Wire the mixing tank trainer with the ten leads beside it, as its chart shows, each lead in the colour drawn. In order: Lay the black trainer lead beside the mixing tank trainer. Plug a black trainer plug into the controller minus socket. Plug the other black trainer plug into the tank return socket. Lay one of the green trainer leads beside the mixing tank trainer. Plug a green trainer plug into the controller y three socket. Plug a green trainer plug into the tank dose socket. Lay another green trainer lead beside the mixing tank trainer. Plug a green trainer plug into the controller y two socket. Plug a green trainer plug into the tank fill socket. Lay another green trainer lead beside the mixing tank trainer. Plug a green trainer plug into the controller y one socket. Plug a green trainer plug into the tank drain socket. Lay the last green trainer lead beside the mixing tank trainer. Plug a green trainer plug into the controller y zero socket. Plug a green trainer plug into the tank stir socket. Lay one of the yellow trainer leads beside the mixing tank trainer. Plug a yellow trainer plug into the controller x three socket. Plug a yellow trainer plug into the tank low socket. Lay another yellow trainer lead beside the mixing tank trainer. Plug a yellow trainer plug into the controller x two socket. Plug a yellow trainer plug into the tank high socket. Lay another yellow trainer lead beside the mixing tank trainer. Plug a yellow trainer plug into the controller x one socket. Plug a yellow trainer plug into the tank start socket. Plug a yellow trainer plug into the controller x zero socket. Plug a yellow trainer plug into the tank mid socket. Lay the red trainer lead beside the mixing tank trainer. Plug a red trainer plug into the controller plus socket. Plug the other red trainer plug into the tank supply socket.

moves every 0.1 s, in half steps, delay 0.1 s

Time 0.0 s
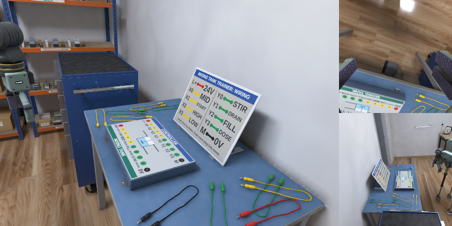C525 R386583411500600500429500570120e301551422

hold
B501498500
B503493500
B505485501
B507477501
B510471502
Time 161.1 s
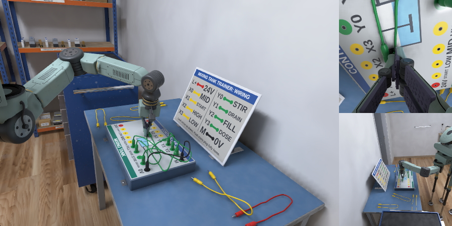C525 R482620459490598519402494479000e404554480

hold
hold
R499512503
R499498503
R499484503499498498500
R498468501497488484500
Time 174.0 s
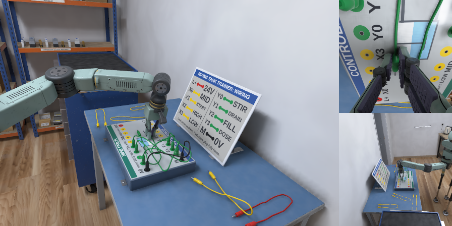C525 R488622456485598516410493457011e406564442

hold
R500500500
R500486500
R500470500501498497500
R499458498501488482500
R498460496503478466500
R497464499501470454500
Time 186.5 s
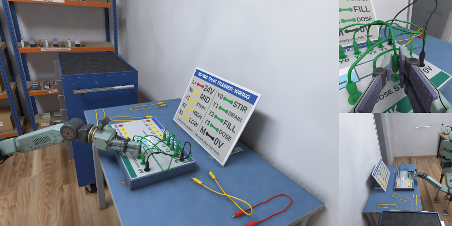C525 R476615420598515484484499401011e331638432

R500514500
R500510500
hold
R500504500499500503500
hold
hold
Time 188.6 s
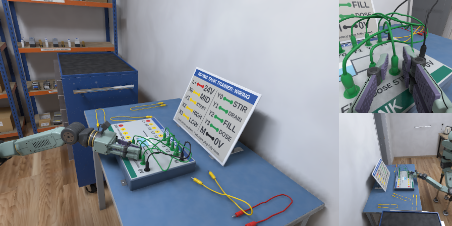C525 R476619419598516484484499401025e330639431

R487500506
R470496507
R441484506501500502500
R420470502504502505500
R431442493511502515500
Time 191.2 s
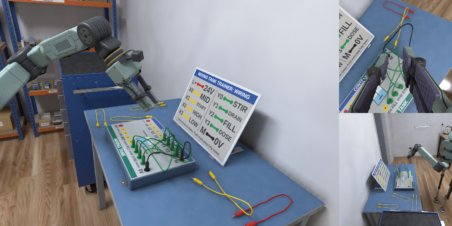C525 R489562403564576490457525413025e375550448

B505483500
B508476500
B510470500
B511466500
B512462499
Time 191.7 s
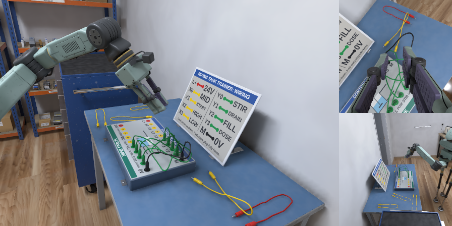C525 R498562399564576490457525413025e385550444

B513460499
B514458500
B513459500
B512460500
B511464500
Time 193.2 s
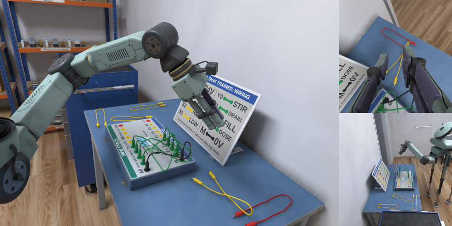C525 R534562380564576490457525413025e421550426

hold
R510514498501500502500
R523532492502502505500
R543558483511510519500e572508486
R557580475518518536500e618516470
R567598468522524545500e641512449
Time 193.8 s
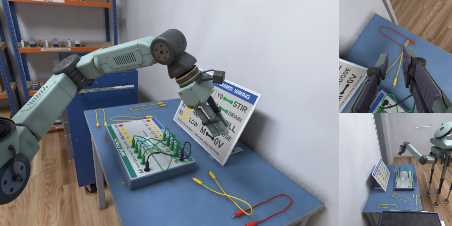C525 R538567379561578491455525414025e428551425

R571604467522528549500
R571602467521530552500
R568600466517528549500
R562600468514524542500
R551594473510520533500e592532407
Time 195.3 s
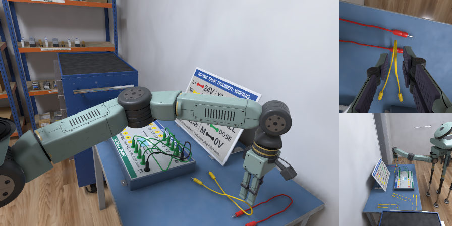C525 R566615367500600500420500440025e480563394

R499544503
R499530503500496500500
R500514500
R500504500500500500475
hold
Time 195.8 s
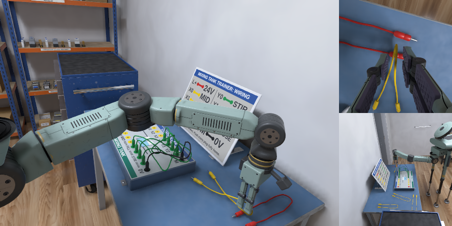C525 R566624367500600500423500436025e480567396

hold
hold
hold
hold
hold
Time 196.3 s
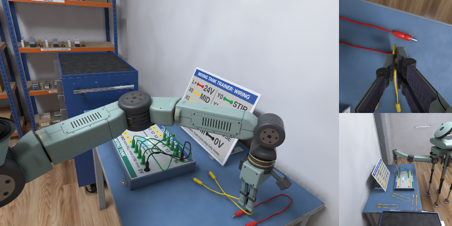C525 R566624367500600500423500437003e480567396

hold
hold
hold
R500498500
R498490501
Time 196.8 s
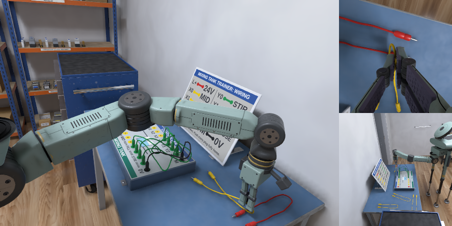C525 R566624367500600500423500437002e480567396

R497480503
R495462509
R491446515
R482432528502498499500
R473424538501498497500
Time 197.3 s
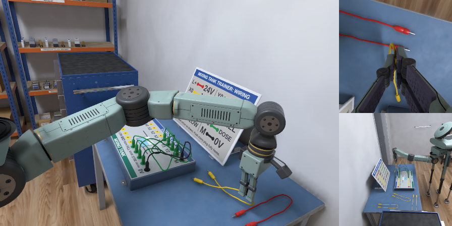C525 R564616369500600500423500437002e478564396

R466412548502494495500
R463404551504490489500
R462388547508484483500
R460384539508480479500
R447394530506480480500e433462536
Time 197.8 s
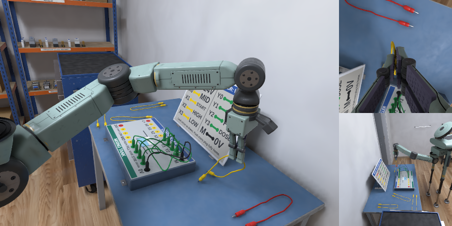C525 R554589382511599505429511430002e465550404

R430402524505480481500e424472542
R420414511502478484500e429480538
R418422497501478487500e439484529
R406434485500478489500e432480525
R389446477497480493500e423476523
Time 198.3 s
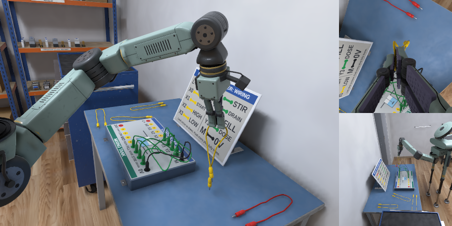C525 R537567385525596512446524420002e446542413

R376460471496480495500e416480522
R370472472493480499500
R368480479494480501500
R368482488492480501500
R369484505491478500500e394502516
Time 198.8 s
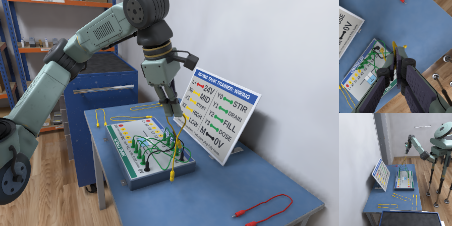C525 R502556377529595514465525410002e423538419

R377488523491478500500e391512515
R389490545492480501500
R397492563494480501500e384532505
R409494581494480501500e371524489
R414496597493480499500e363520473
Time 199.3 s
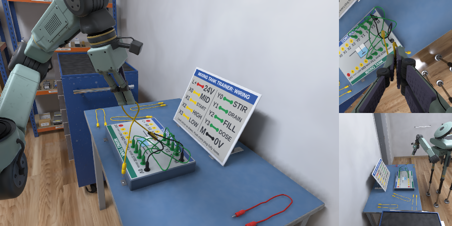C525 R472553387529595514483520403002e394542422

R425498612493478499500e369516461
R436500622493478499500e395514459
R449500627495480498500e424512466
R457500630495480498500e445504470
R470502631497478497500e473502483
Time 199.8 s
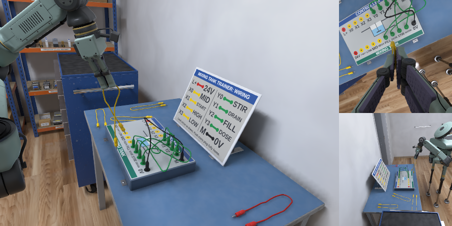C525 R454553417528595513502513401002e364547413

R479502636497478497500
R495504638497478497500
R506506637497478497500
R519508632497480499500
R527510632497480499500
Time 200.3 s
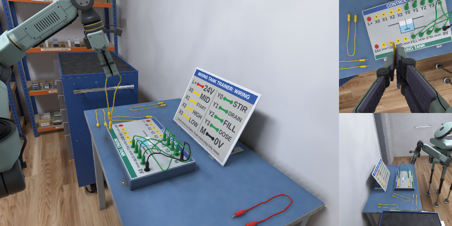C525 R450553452528595512521507402002e365548414

R538518632497478497500
R543528619497478497500
R548538575496480500500
R551548532496482502500
R554552503497486503500
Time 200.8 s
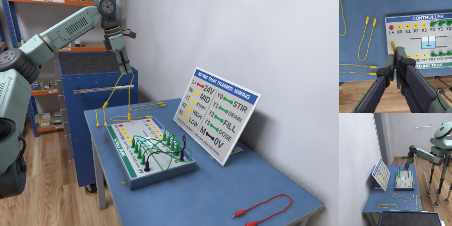C525 R459560479527596512538501408002e383548422

R556552482496490506500
R555556447495496509500
R558564413496498511500
R553564398494500511500
R551568392492500512500
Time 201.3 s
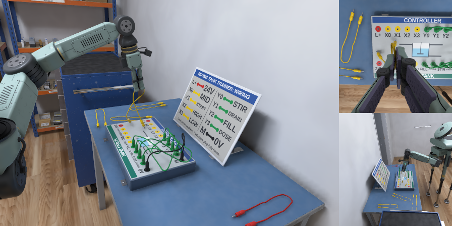C525 R474575467519598510544501410002e387552425

R549572398490500513500
R549578402491500515500
R546582410491500515500
R541584419491502515500
R534578433492502512500
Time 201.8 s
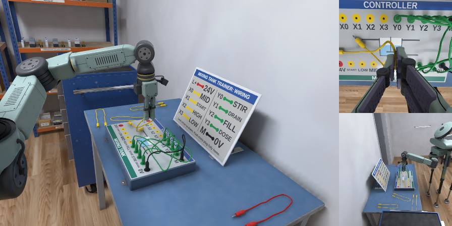C525 R486596442506600504544501410002e394555427

R527568447495500509500
R519554459
R515544469499500503500
R510530478498500501500
R507518486498500501523
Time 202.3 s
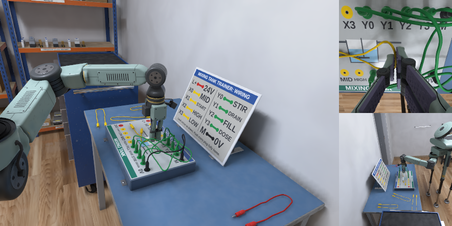C525 R493611430500600501544501410002e402559430

R502508495
hold
R500500500
hold
hold
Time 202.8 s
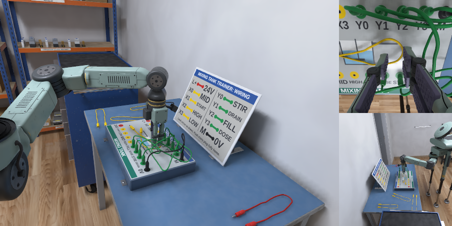C525 R493613429500600500544500410025e403560430

hold
hold
hold
R500484500
R500464500500502500500
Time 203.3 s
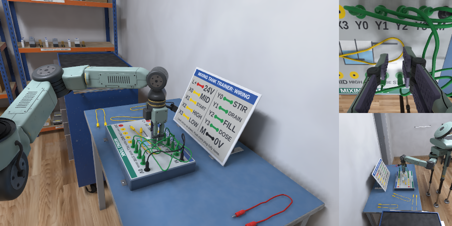C525 R493613429500600500544500410025e403560430

R497434503500510500500
R495414509501520502500
R488412523502540504500
R479432536502556505500
R466460552501564508500
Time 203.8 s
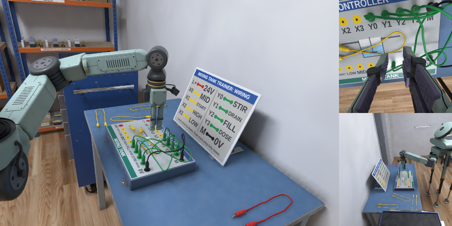C525 R491594432498600501524501403025e404554428

R458484564501566508500
R456504569501566508500e478500499
R456516569502568510500e475498498
R459524566500568511500
R458532564498566510500
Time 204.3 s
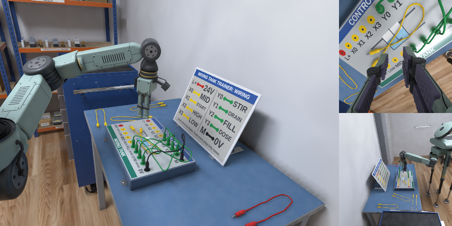C525 R480592448492600505465502406025e400553428

R461538561498566510500e478502499
R461542561498564510500e479498496
R462548558498554510500
R467556554499542507500
R477550536500524504500
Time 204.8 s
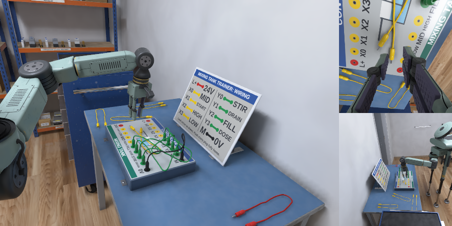C525 R470604464487599507421494438025e395557428

R489538516501510502500
R499522503
R500508500
hold
hold
hold
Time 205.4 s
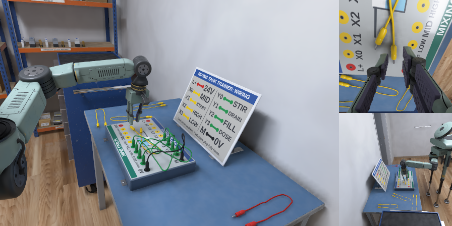C525 R468611468486599508417493445025e393561429

R500510500
R498524501
R499540503
R499548503
R500542500
R500530500
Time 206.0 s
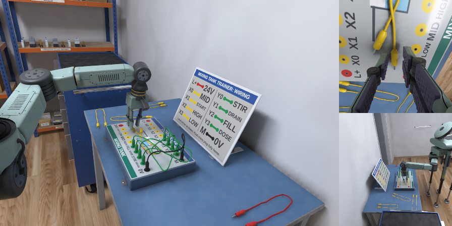C525 R467617468486599508417493444025e392565430

R500514500
R500504500502500499475
hold
hold
hold
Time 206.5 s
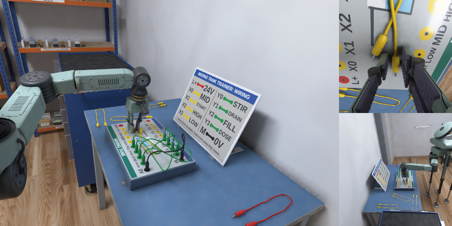C525 R468622468487599509417494444020e391567430

hold
hold
hold
hold
hold
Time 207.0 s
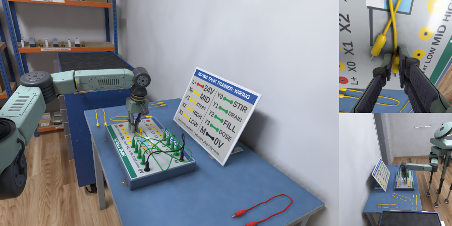C525 R467622468486599509417493444011e391567430

hold
R500498500
R500484500
R500466500501498497500
R500452500501488482500
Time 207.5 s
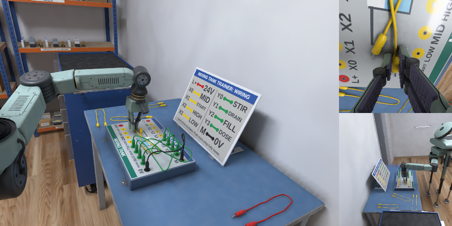C525 R467620468486599509417494444011e391566430

R499448498503476462500
R500452496502468449500
R504460494499464444500
R514470492493462440500
R523480488489466439500
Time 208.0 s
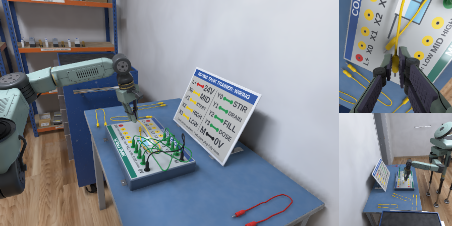C525 R468608467522597512438524426011e375568426

R528490485487468440500
R533494486482468440500
R533498486478470440500
R533500486476474441500
R535504485473476440500e477622467
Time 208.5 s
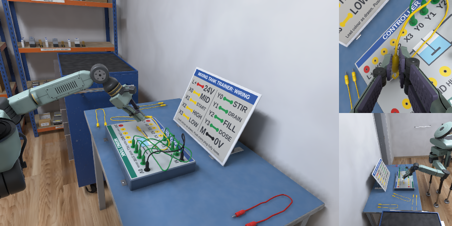C525 R475605464563577513475535410011e360589420

R537506484469478439500e489632461
R536510487467484440500
R538514488466486443500
R548524490469490450500
R557530490476494460500
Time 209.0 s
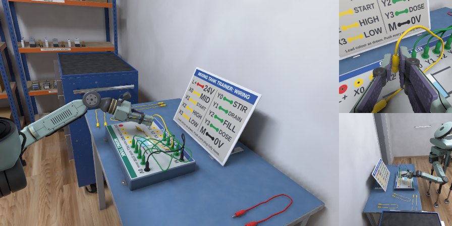C525 R486607460594533511508510401011e358621409

R550532495486498478500
R537526499
R518516501
R506506499500500500500
hold
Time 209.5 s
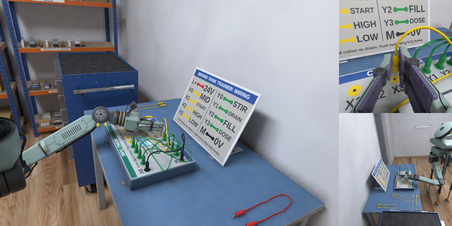C525 R496614460597520510511500401011e366635406

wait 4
R498500501
hold
hold
hold
R500504500499500498500
R500508500
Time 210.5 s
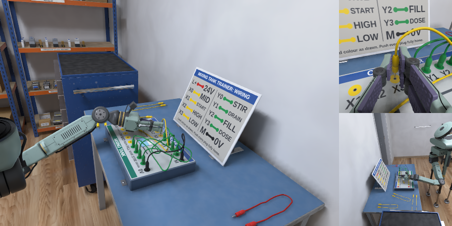C525 R495614460597520510511500401011e366635406

R500510500499500498500
R500510500
R500512500
R500512500
R502510499
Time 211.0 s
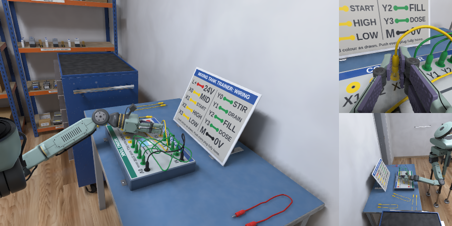C525 R495616460598519510511499401011e367637404

hold
hold
hold
hold
R502516499499500503500
R504526498498500505500
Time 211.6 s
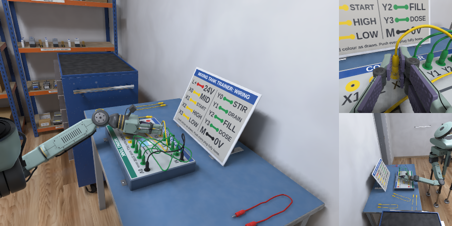C525 R495617460598518510511499401011e367638404

R504530500499500507500
R504532500
R504528500
hold
R504524500
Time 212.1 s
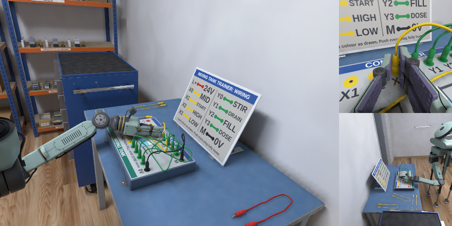C525 R495619460598519511511499401011e367639403

hold
R504522500
R502512499499502503500
R500500500498502501500
R500498500
R502498499500500500514
hold
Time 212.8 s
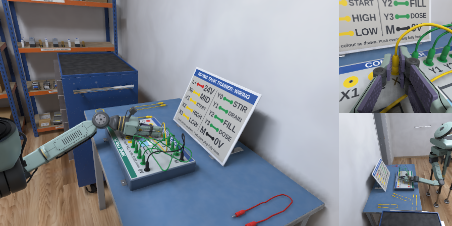C525 R495619460598519510510499401011e367639403

hold
hold
hold
hold
R496500500
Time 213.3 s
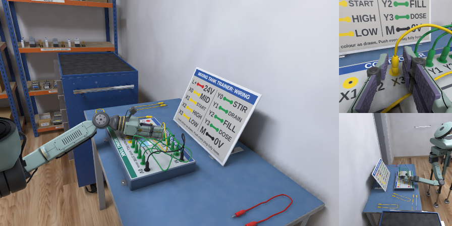C525 R495619460598519510511499401025e367639403

R482496499
R469492498502500504500
R458484499508502514500
R454478499517502528500
R464476498526506543500
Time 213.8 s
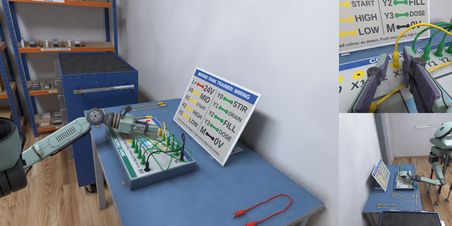C525 R488617459596525511510504401025e363637402

R478478501530510554500
R488476503532514558500
R493476503530516559500
R495476502527518560500
R495476504525520561500
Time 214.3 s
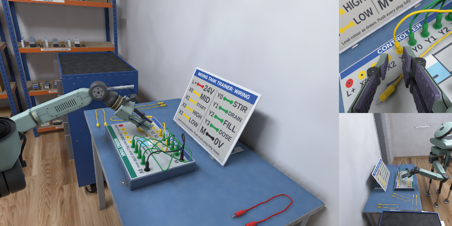C525 R483611459575565513490530405025e358605416

R496478506522524560500
R494480507518528560500
R493486510513528560500
R490490511511530561500
R490500511509532560500
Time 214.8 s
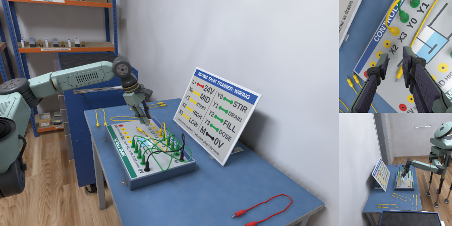C525 R482605461533594513452529417025e375573427

R490506511504532559500
R490510511499532557500
R488516512498528549500
R482522514498516529500
R478524514500506511500
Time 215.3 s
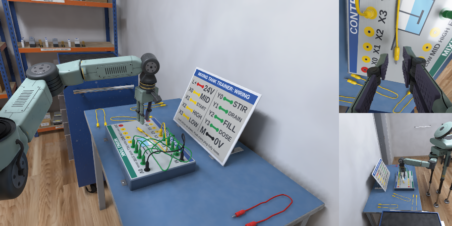C525 R479608464489599511424498435025e399559429

R482518510501500502500
hold
hold
hold
R500512500500502500500
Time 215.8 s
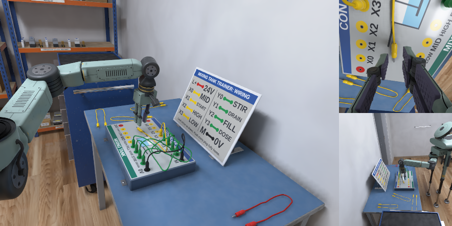C525 R476610466487599511423497436025e399560430

R500526500
R500542500500502500500
R500550500500504500500
R500544500
R500528500
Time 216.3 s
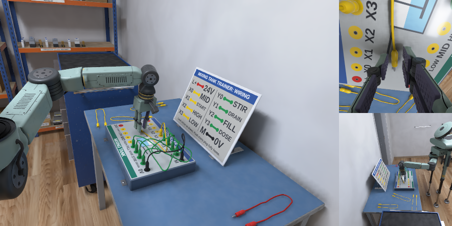C525 R476619466487599511422496438025e398563431

R500514500
R500506500500500500475
hold
hold
hold
